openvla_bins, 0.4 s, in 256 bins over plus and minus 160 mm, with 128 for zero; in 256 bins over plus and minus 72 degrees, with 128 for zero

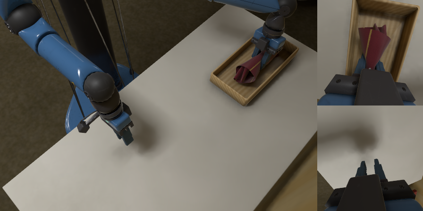R -103 96 912, 20 64 74, 67 46 -58, 26. L 361 -154 1084, -12 70 71, -69 -57 44, 27. Base. Camera 924, -2 -50 -87

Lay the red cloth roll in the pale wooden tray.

128 128 128 128 128 128 71 119 132 142 129 127 128 45 128 128 128
